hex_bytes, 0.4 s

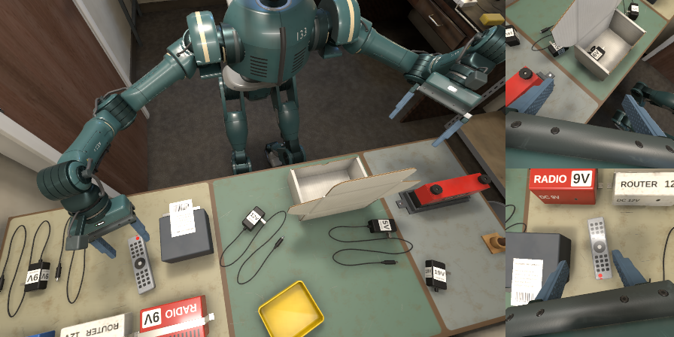R -287 572 82, 21 89 -40, -88 0 -47, 69. L 419 481 355, -44 79 -43, -68 3 73, 110. Base. Camera 679, 1 90 44, 100 -1 0

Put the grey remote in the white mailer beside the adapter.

7C58BA85C7BC7CA8865E5800800800800800800000800800800
